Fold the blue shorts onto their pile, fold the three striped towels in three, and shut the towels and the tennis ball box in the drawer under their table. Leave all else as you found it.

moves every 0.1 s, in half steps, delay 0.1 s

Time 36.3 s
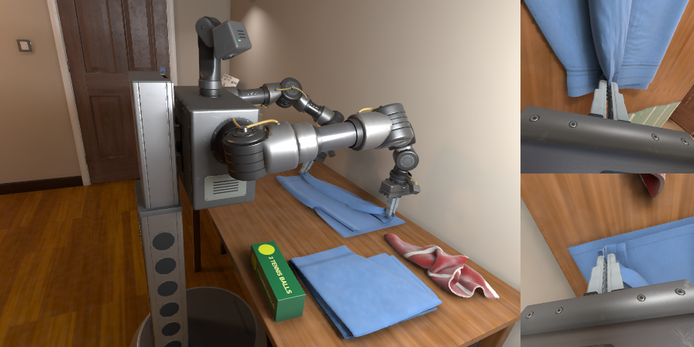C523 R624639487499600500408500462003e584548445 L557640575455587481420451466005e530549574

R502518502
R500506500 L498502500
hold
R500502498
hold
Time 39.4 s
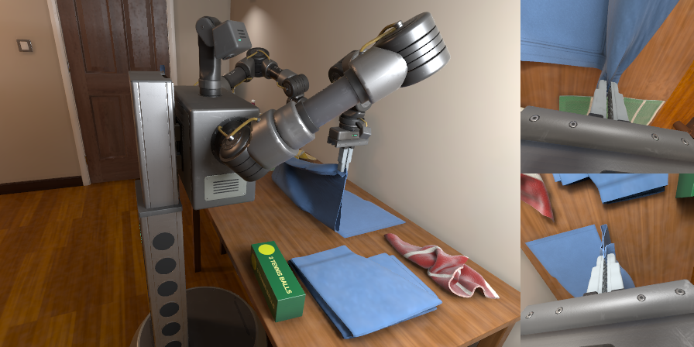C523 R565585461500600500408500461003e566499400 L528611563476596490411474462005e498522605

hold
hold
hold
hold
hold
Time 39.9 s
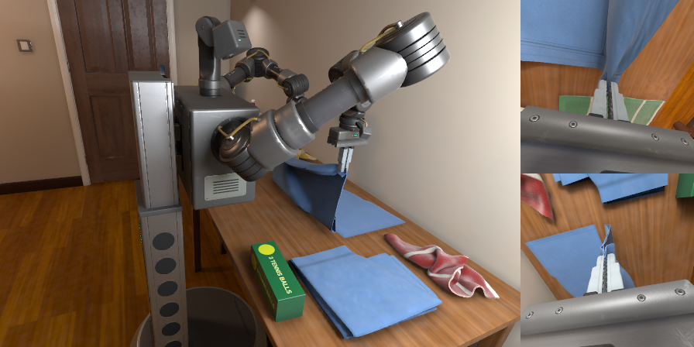C523 R565585461500600500408500461003e566499400 L528611563476596490411474462005e498522605

hold
hold
R515502507 L506502503
R532506513500500502500 L511502508500500502500
R549514520 L516506511499500504500
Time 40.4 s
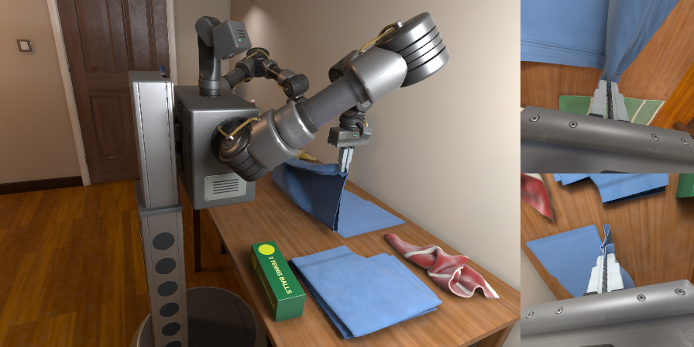C523 R567585462500600500408500461003e567500402 L529611564476596490411474463005e499523605

R559520526498500502500 L522508512497500506500
R562524528498500502500e516516539 L524510514497500506500
R560526528498500502500e516518539 L526512514499500504500
R559528526500500502500e516522539 L524514512499500504500
R557530523500500502500 L526516512497500506500e526506480
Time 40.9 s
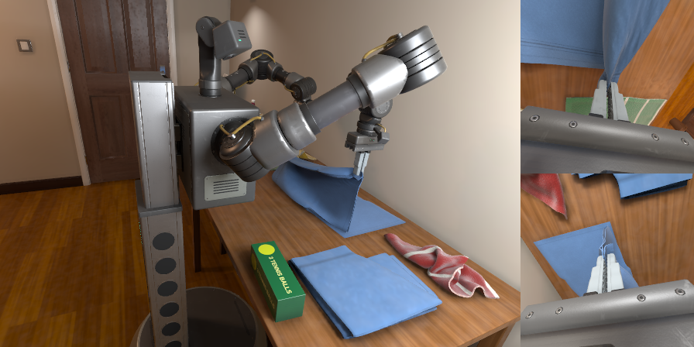C523 R581591468497600498408496462003e571504410 L534613567472595488412469463005e503524603

R557534523499500504500 L528516515497500506500
R555538523497500504500 L528518515497500506500
R553542523 L530522515497500508500
R551544522498500502500 L532526515496500510500
R547548520497500504500 L530528513496502510500
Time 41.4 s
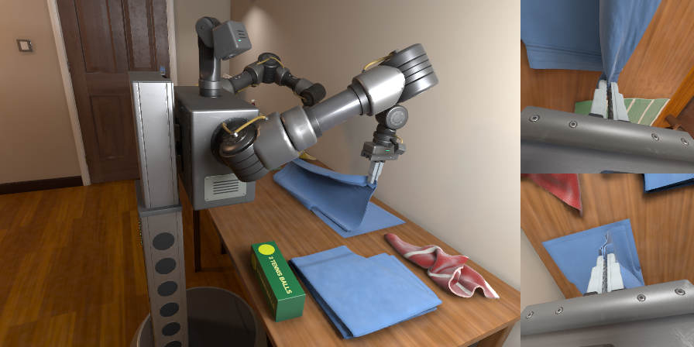C523 R597602475493600497408492462003e577514424 L543619570465592485415462464005e513529595

R543554519497500504500 L529528511497502508500
R540556519499500504500 L526530512499500508500
R536558516 L524534512499500508500
R532560513498500502500 L523536510497500508500
R528564513497500504500 L521536507497500508500
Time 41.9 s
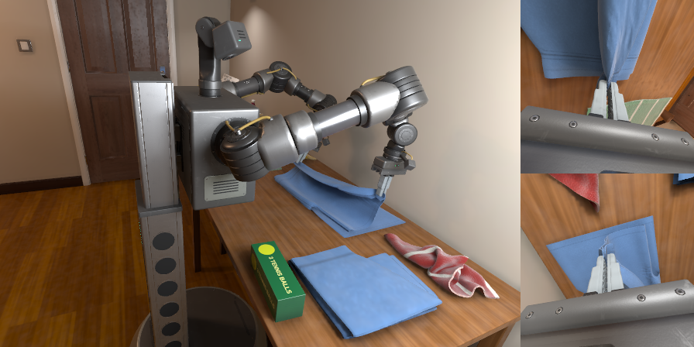C523 R609616479489599496408488462003e581527435 L550627573458589482418454466005e523538584

R525564510 L515536507497500506500e531526458
R523566510500500502500 L511536506497500506500e526528464
R519568507500500502500e509572530 L505534505499500506500e521536473
R517568507498500502500e506574527 L503534505499500504500e518544479
R512556504 L502528502497500504500e513542482
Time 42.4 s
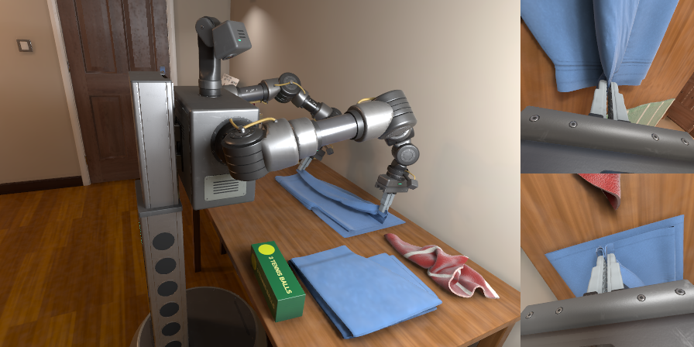C523 R615634482486599495409485462003e583544444 L554637575453586480421449466005e530547575

R508538503 L500520502e508536485
R504518501500500500500
R500506498
L498500500
hold
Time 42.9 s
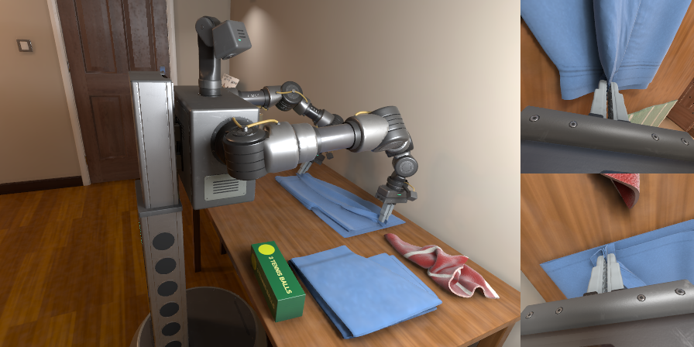C523 R616641482486599494409485462003e583548447 L554640575452585479422447467005e531552574

hold
hold
R504500501500500498510 L502500502502502498510
R508500503503500496515 L504500503505502493514
R510498504503500494500 L506500503506500491500
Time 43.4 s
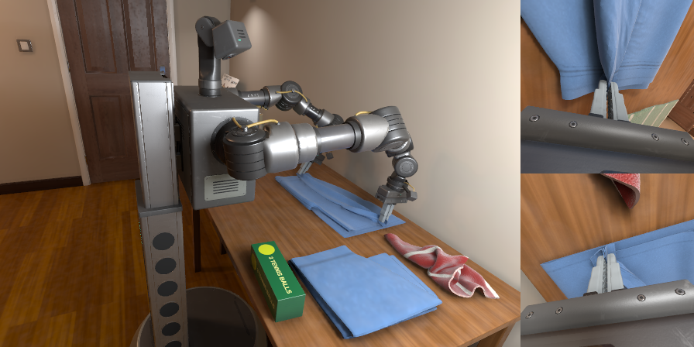C523 R617641483487599495409486462010e583548446 L554641575453586481420450467019e530551576

R508496503503500494518 L508498503504500490509
R508496503503500494500 L508498503504500490500
R508496503503500494500 L506498503504500488500
L504498501
R502498502
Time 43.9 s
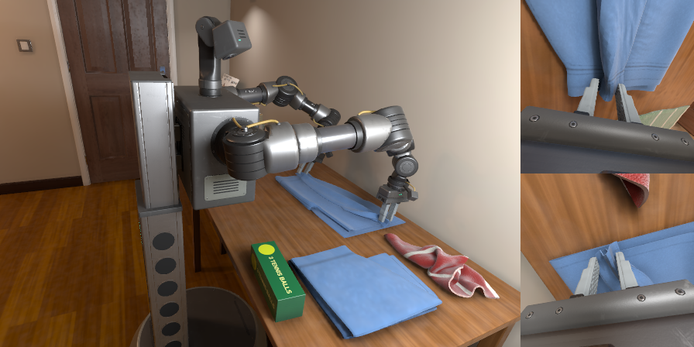C523 R619641483492600497408491461028e584547444 L556640576461591484416458465028e527548582

hold
hold
hold
hold
R502492500501500496500 L506494503503500492500
R506484501503500492505 L511486506509500483505
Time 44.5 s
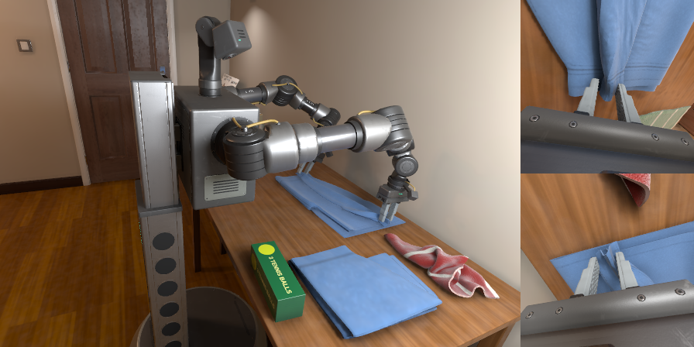C523 R619641483492600497408491461028e584546444 L556640576461591484416458465028e526547584

R508472503504500490500 L513474506512500474500
R504464503506500487500 L512464504513500468500
R499456504509500481500 L503456494514500464500
R493450507510500475500 L492452485516500466500
R489454508510500477500 L485454477513500472500
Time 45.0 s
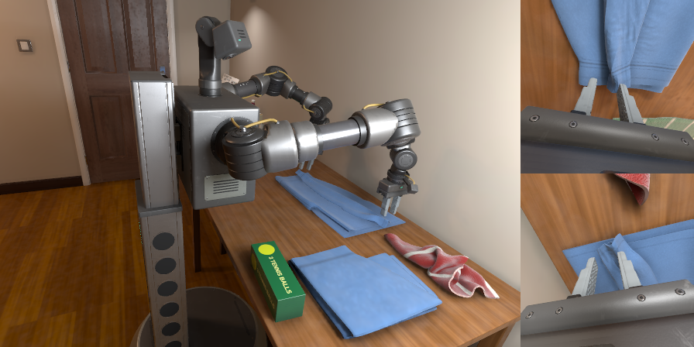C523 R620632484505600502408506461033e585538433 L558632576487599495409486462033e512536599

R487464506509500483500 L483464479507500479500
R493482503506500491500 L490482488504500490500
hold
hold
L500502500
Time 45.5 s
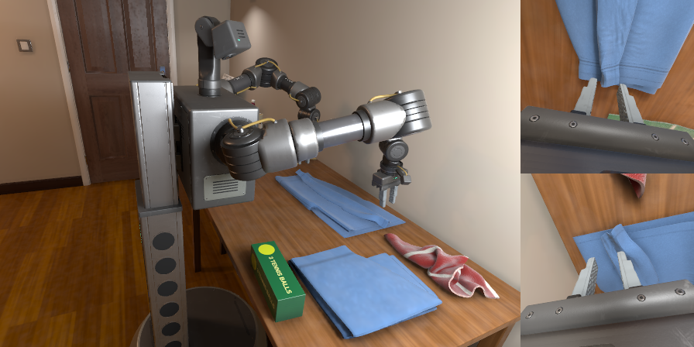C523 R618625486517598507409518462033e585534428 L556625573500600500408500461033e507532602

hold
hold
R498500500 L498500500
hold
L498500500
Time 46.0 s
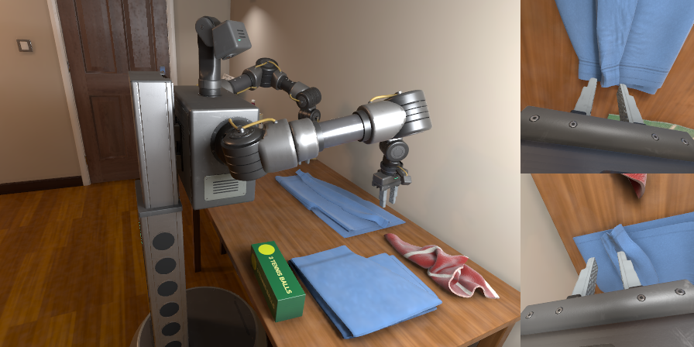C523 R618626486516598507409518462033e585534428 L556626573500600500408500462033e507532602

hold
hold
hold
R491500503500506502504 L499500496500492500504
R481500503499512504512 L496500489500482500511
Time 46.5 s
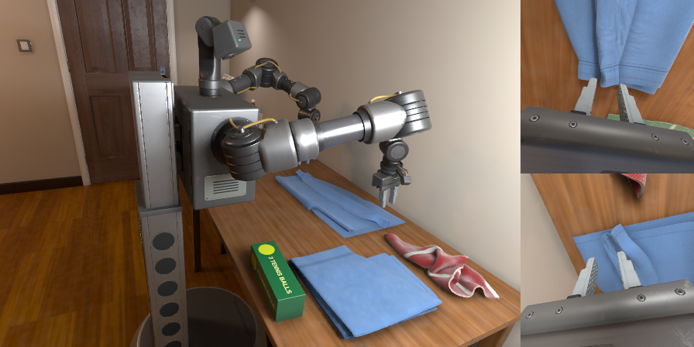C523 R618626486516599507409517463033e585534428 L555626573500600500409500460036e507532602

R471502505499520504500 L493502483500474500500
R464502508499524506514 L491502478500468500508
R462502510499526506500 L490502476500464500500e505500495
R464504508499526506507 L491504478500464500507
R464506508501526506500 L491506478500464500500
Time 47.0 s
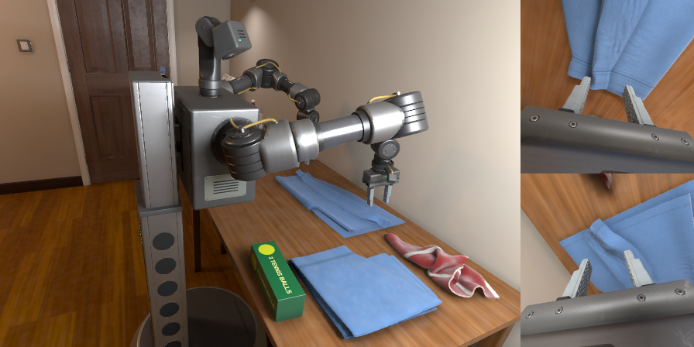C523 R609626488512599503402512484059e585535431 L553626567500600500424500435059e508533601

R466506509501526508507 L493506479500464500507
R466506509499526508500 L493506481500466500500
R468506509499526506507 L493506483500466500508
R468508509499526506500 L493506483500464500500
R470508509501526506508e498504512 L495508481500464500507
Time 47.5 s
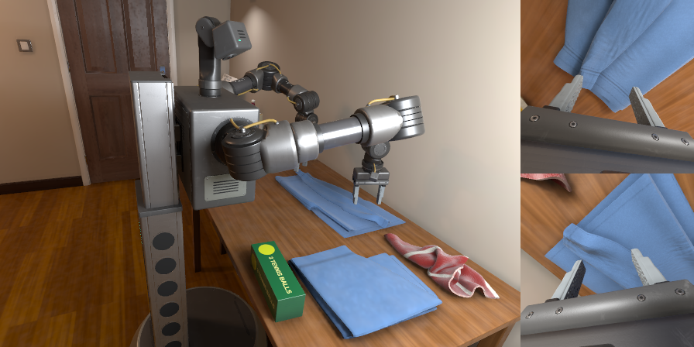C523 R600628491507600501401507508073e585538434 L551628562500600500450500414074e510536601

R472508508501526508500 L497508483500466500500
R474508508499526506507 L497508483500466500507
R474510510499526506500 L498508486500464500500
R476508510499526506505e498504512 L498508486500464500505
R478508511499528504500e498500512 L500508488500466500500e507504493
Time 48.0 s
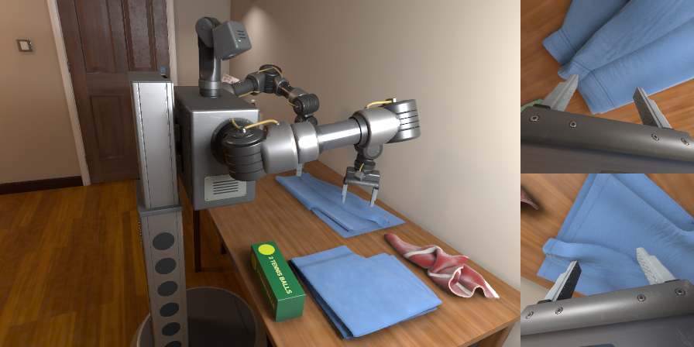C523 R594630493501600500405501530093e585540436 L550630558500600500477500403093e512538600

R478508511500530502504e498506510 L500510486500464500504e510496489
R478508513502530500500e501510508 L500510486500464500500e510498487
R478510511500530500505e498504510 L500510486500466500505
R478512511500530500500e498506512 L500512488500466500500
R480512511500530500505e498510512 L500512490500466500505
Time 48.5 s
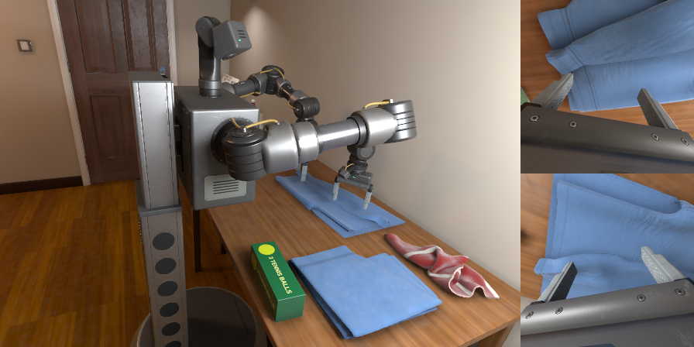C523 R588633496500600500418500557102e584541440 L550633555500600500513500401102e515540597

R484516512500530500500 L502514490500464500500
R489518508500530500503 L502518490500466500503
R493524505500526500500 L501524494500470500500
R495530503500522500500 L500530498500474500500
R500536502500514500500 L502536500500484500500
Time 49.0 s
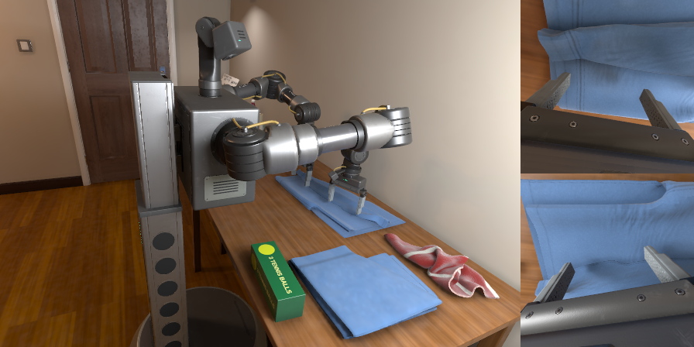C523 R585638498500600500434500575110e584545442 L551638553499600500540500408110e516544596

R502536500 L504536501
R502522500 L502522500
R500508500 L500508500
L500500500500500498500
hold
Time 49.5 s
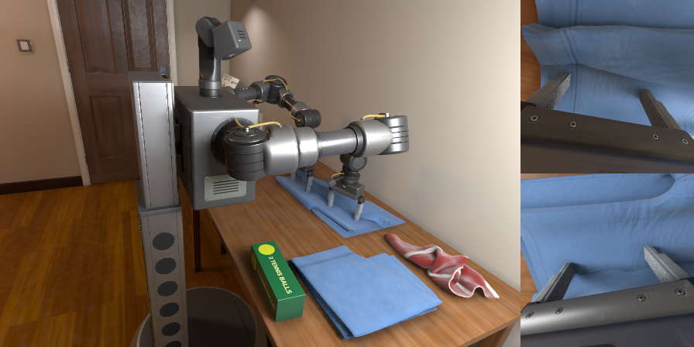C523 R585644498500600500437500578110e585551443 L551644553499600500544500410110e517549596

hold
hold
hold
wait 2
R511500506 L508500503500498500500
R520500511502502500500 L517500509500494500500
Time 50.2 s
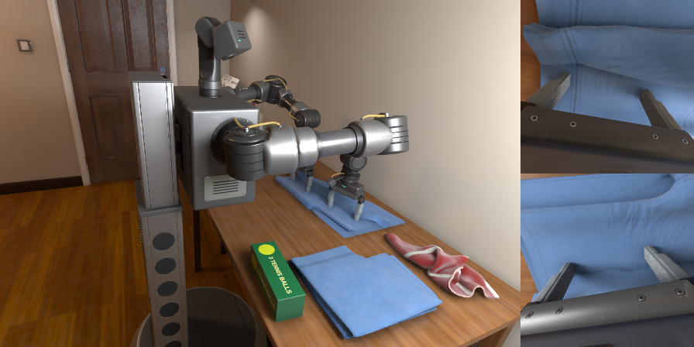C523 R585644498500600500437500578110e585551443 L551644553500600500544500410110e517549596

R526500514 L523502510498494500500
R526500514500504500500 L523502510498494500500
R526500514 L521500509500494500500
R526500514500502500500 L520500511500494500500
R526500512500502500500 L520502511500494498500
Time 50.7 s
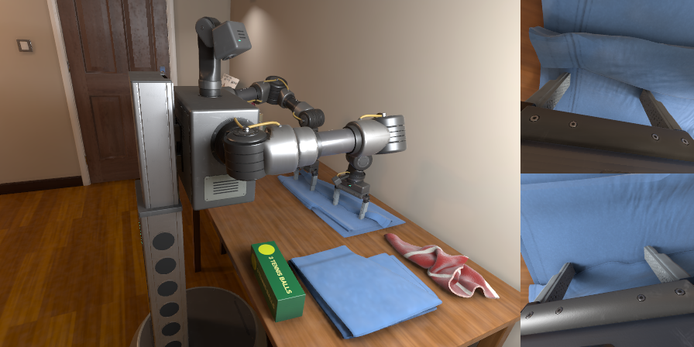C523 R591644502500600500439500579110e584551446 L556644555499600500549500413110e518549595

R526500512500504500500 L521502509500494498500
R524500514e490494523 L521500509500494500500
R524500514500502498500e490498523 L519500509500494500500
R517500509500502498500e496500510 L513502506
hold
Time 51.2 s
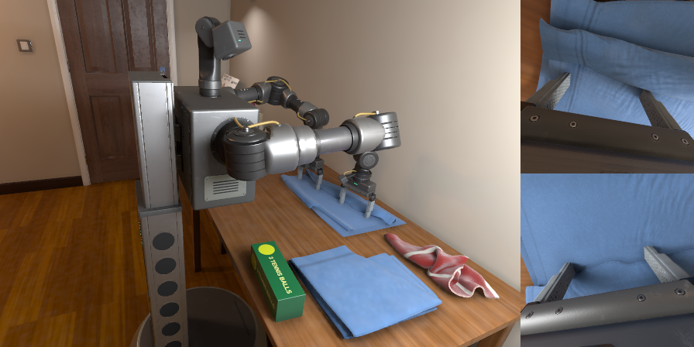C523 R599644505500600500441500581110e582551451 L562644558500600500554500416110e520550593

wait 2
R500500500
L500500500
hold
R502502500
hold
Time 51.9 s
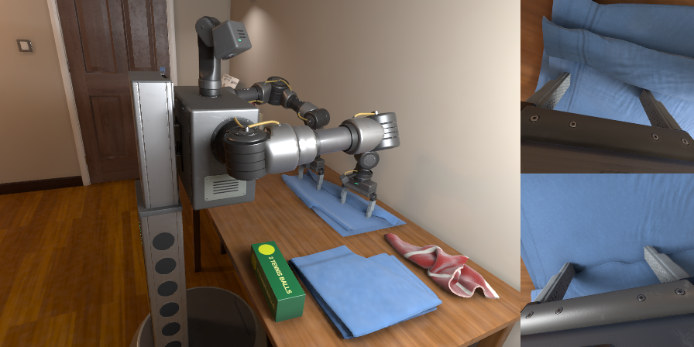C523 R599644506500600500441500581110e582551451 L562644558500600500554500416110e520550593

hold
hold
R509500506500500498500 L510498504500496498500
R521500509503502496500 L521494509503494496500
R526500512505502493500 L528494513503494496500
R528500515506502491500 L530498513503494496500
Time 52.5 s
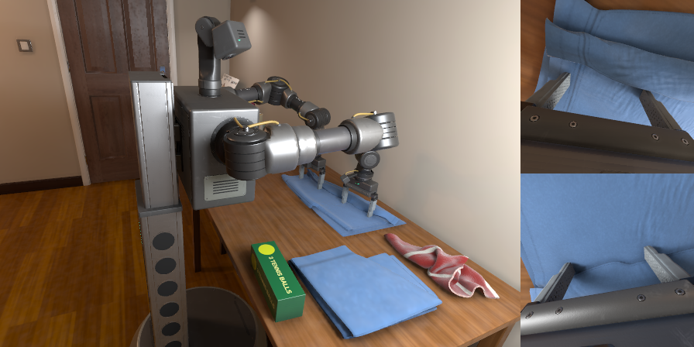C523 R601644507501600501441500581110e581552452 L564643559501600501556500417110e520550593

R528500515506504491500 L532500513503492494500
R528500515505504493500 L532500515505492495500
R528500515507502493500 L530498515505492495500
R528500513508502491500 L530498513505492495500
R528498513506504491500 L530500513503492494500
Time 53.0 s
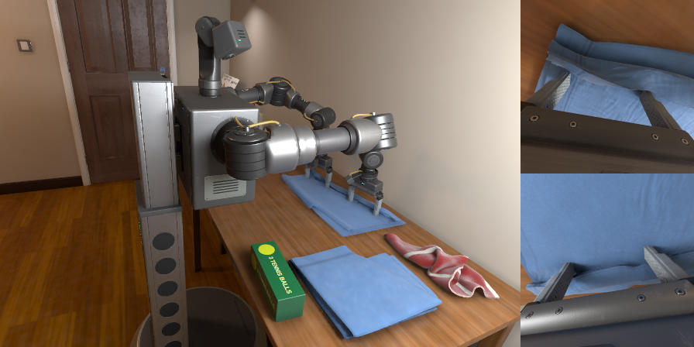C523 R609644511510599507444500583110e581553453 L573643563505600505563500422110e523550589

R526498514506504491500 L528500513503492494500
R517500509 L518500511
R506500503
hold
hold
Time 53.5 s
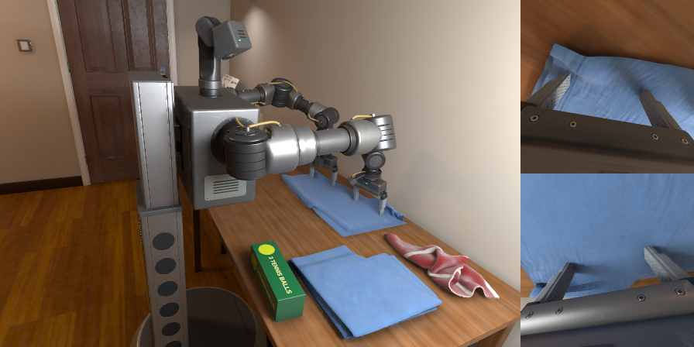C523 R614644513514599509445500584110e581554454 L578643565508599507566500425110e524550587

hold
hold
L502500500
hold
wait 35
R508490501 L513498506503500496500
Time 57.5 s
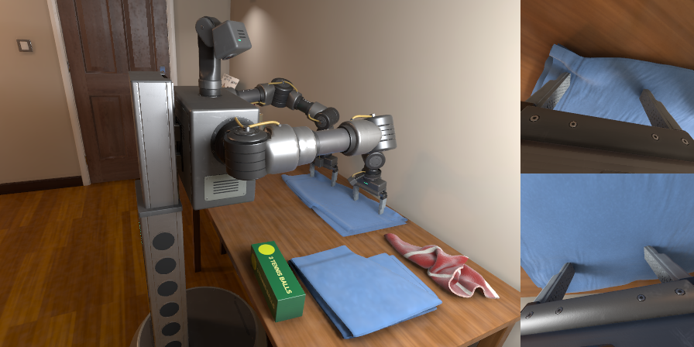C523 R614644513515598509445500584110e581554454 L578643565508599507566500425110e524550587

R514480502 L526496512505500495500
R518476503 L532494513507500493500
R516480503 L530494513507500493500e511492482
R510486502 L519496507
hold
